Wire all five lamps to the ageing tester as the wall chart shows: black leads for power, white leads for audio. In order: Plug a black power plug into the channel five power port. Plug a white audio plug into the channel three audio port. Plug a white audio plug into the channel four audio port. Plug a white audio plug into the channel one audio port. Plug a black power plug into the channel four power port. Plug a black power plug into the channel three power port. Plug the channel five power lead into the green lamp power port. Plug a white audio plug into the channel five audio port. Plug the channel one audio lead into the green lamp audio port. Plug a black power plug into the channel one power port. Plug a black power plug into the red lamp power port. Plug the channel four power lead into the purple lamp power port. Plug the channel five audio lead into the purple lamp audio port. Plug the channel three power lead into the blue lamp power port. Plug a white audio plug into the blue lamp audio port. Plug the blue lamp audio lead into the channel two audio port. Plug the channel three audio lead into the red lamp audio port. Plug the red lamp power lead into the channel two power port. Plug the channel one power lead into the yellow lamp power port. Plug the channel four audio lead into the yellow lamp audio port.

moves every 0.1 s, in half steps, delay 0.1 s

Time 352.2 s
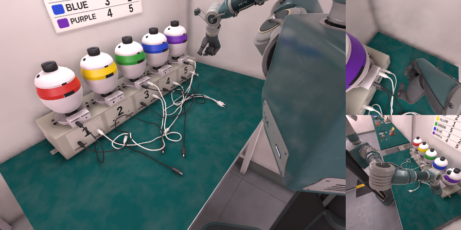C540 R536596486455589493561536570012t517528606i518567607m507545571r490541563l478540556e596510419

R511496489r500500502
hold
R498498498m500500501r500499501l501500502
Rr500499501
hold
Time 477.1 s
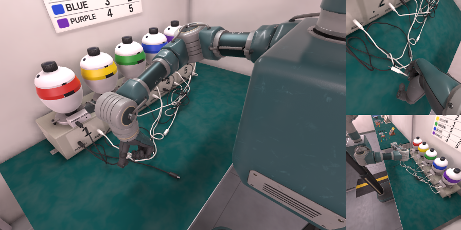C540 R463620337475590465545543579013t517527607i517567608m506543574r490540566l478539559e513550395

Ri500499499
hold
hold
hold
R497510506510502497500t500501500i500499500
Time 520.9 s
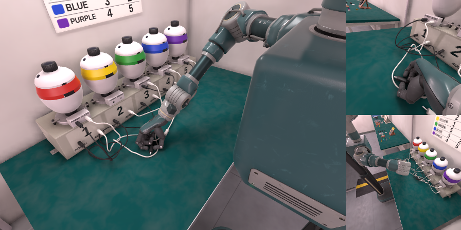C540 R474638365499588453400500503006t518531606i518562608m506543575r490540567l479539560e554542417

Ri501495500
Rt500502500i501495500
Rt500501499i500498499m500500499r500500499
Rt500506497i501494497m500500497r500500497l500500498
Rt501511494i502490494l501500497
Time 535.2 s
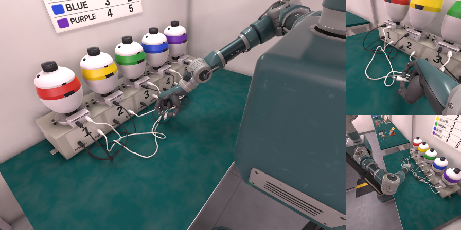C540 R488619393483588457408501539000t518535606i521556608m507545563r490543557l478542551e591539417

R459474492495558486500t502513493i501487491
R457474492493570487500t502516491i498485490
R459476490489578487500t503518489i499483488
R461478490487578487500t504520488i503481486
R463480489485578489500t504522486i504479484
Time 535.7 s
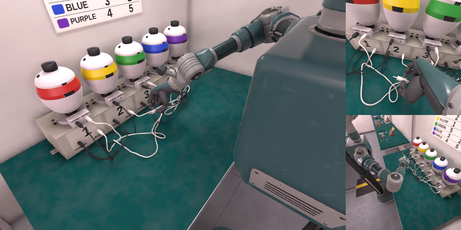C540 R478613392471588463440513579000t517535606i519556608m507545563r490543556l478542551e582546419

R463484491485578489500t504523485i505478483e410506500
R465484493483578492500e409500496
R461484494482578496500i505478482e409500490
R461488496482578498500
R460488500482578500500
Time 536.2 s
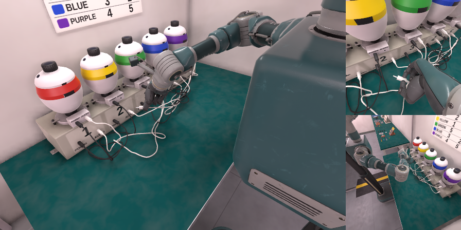C540 R468609391455586475502529596000t517536606i519556609m507545563r490543556l478542551e560548418

R460496506482576502500
R461502514484574505500
R463506517487564507500t504521486i505479483l501500499
R466506521491552507500t503519488i504481485
R468506521494532505500t503515492i503485489m500501498r500501499l500500499
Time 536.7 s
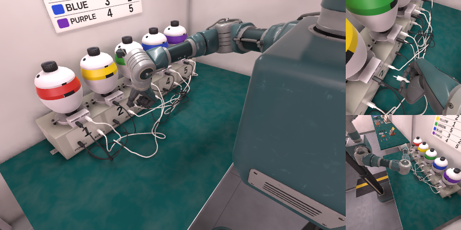C540 R457608394443582495556544571000t517536606i519556609m507545563r490543556l478542551e544552413

R472506519498516502500t502510494i502489492
R483502512t502510495m500500499
R494500503500502500500m500500501
hold
R500498498t503511494m500500501r500499500
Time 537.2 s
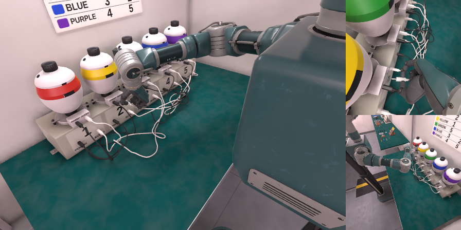C540 R452609399441581501565547560000t517535606i525555608m507545561r490544555l478542550e539554411

hold
Rt504512493i496489492l501500501
R500496498498506496500
R500494498491516487500
R500492500484524479500t504511494i500489493
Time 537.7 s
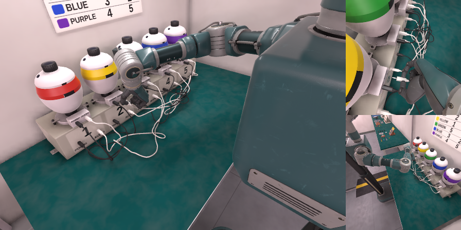C540 R452609399442581501566546559000t517535606i521556608m507545562r490543555l478542551e539554411

R498494498480528476500
R500496500478526478500
R500496500480522482500
R502496500485516487500e481488492
hold
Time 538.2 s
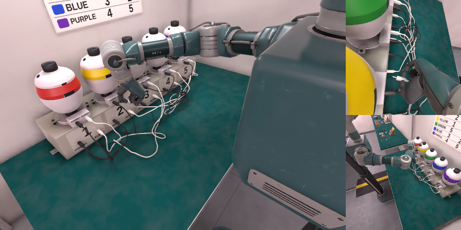C540 R452608399457590498584541536001t519535606i522556608m507545562r490543555l478542551e531553407

hold
hold
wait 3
R502498500
hold
Rt504511495i499488492
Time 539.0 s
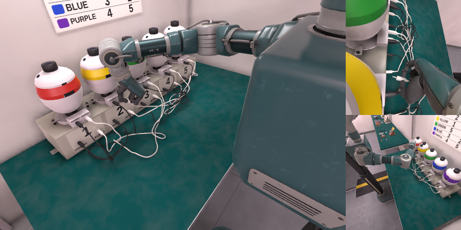C540 R453608400459591496586540532001t519535606i522556608m507545562r490543555l478542551e530551407

hold
hold
Ri502490494
hold
R500500496504492502500
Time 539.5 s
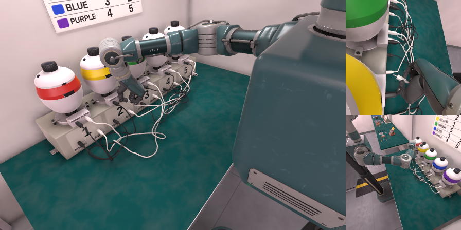C540 R453608400459591496586540532000t521535606i520555608m507545562r490543555l478542551e530551407

R500502496511476507500i499488492
R502502498515462513500
R504502498518454516500
R504502498516456517500t501513493i501487491r499500500
R502502496511462515500i502488492
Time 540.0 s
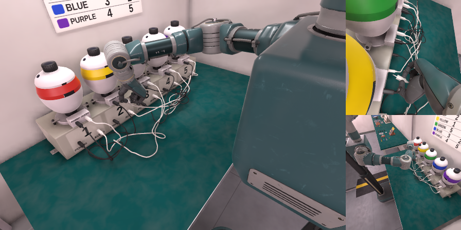C540 R453608400454588495574542553000t521535606i520555608m507545562r490543555l478542551e534551410

R500500496507474511500
R500500496t502511495i502490494
hold
R500500496500500500500
hold
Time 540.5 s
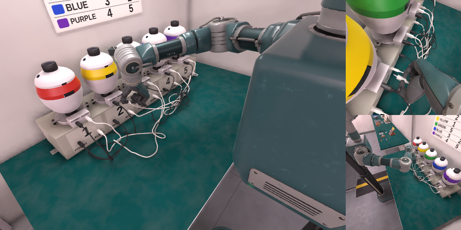C540 R452609399448585490558544569000t520535606i519555608m507545562r489543555l478542551e540550412

R502498498
R502498498
hold
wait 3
Rt500511494
hold
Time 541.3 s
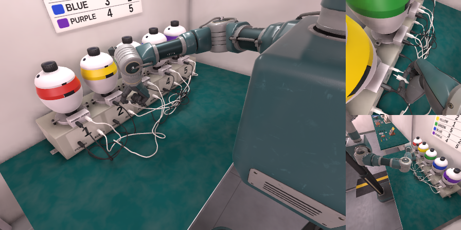C540 R453609399448585490558544568000t520535606i519555608m507545562r489543555l478542551e540550412

R494500505500496500500
R487500511502492502500
R483500514502492502500
R487500509
R488498505
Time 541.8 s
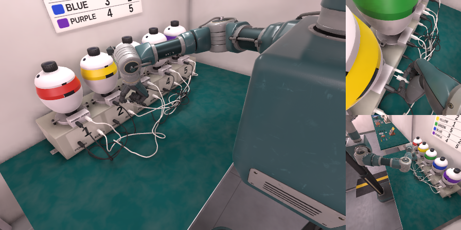C540 R450609402448585488555544571000t520535606i519555608m507545562r489543555l478542551e539550412

R490498505
R494498503
hold
Rt501513493i503488492
Rt501515492i503485490
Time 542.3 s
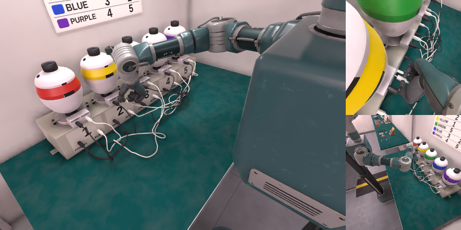C540 R449609403448585488555544571000t519535606i519556608m507545562r489543555l478542551e538550411

Rt502518490i504483488
R496498500t502521486i505480485
R488498505t502523484i505478483
R483498510
R483498510
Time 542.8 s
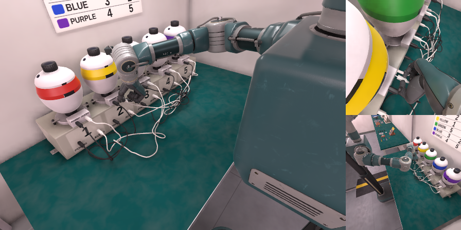C540 R448609404448585488555544571000t518536606i519556608m507545562r489543555l478542551e537550411

R487496507
R487496507
R487496507
hold
hold
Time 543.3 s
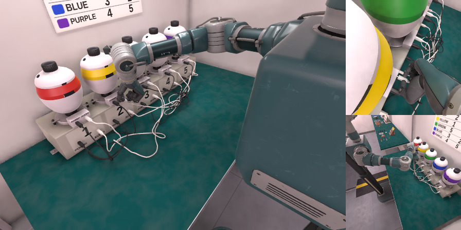C540 R447609405448585489555544571000t517537605i519556608m507545562r489543555l478542551e537550411

R490498503
hold
R490498503
hold
hold
R500498498t502514492i503485491
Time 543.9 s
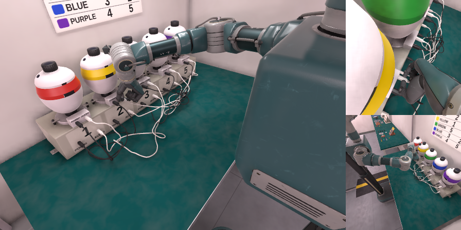C540 R446609405448585489555544571000t517537605i519556608m507545562r489543555l478542551e536550410

R505498493t500502499i500497499
R507498493t500499500i500501500
Rt500499500
Rt500498500i500502500
R505496493t499497500
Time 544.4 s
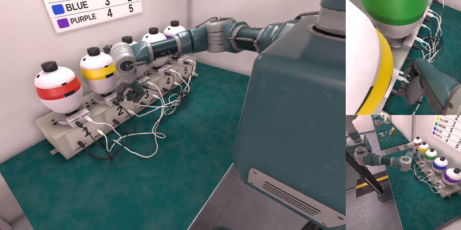C540 R447609405448584489555544571002t518535606i518558609m507545562r489543555l478542551e537550411

R516478497t499493500i499507499m500499503r500498502l500499502
R532458495t500495501i499507499m500499506r500499503
R556446477t500498500i499505499r500498507l501498505
R576446451i500501500m500500506l501499503
R588446431t500501500i500499500m500500505
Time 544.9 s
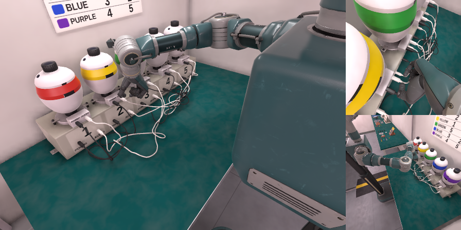C540 R453602403448584489555544571011t517529606i517565608m507544567r490541559l478541554e542547414

R589444425t500497500i500503500m500499505r500500502l501499503
R587442426t500491502i499509500r500500502
R580444430t498487502i498514501e531464511
R569448441t498487505i498513505r500500502l500500502e521450506
R556456451t499491504
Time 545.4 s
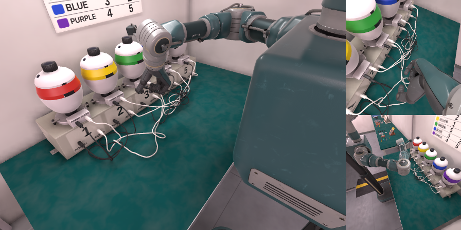C540 R474588387447584489555544571022t517521608i516574608m507543574r490540564l479539558e553541417

R543466462e512448501
R529478471t500498501
R515488485
R505496493
hold
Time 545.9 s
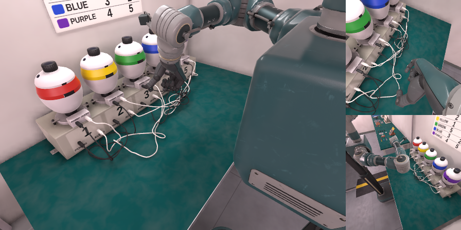C540 R484581378447584489555544571036t515512612i515582613m507543574r490540566l479539560e555531418

hold
hold
hold
hold
hold
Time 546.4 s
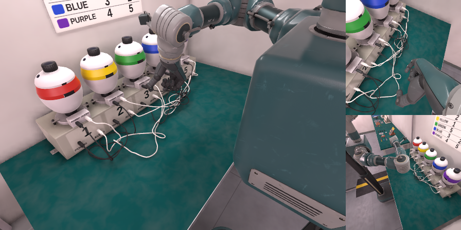C540 R484581379448584489555544571036t515512612i515582613m507543574r490540566l479539560e556531418

hold
hold
hold
hold
hold
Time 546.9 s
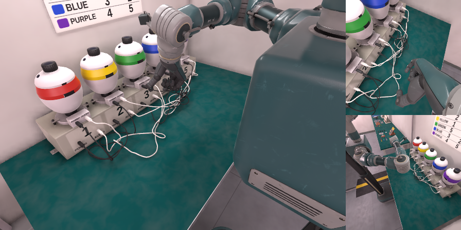C540 R484581379448584489555544571036t515512612i515582613m507543574r490540566l479539560e556531418

done
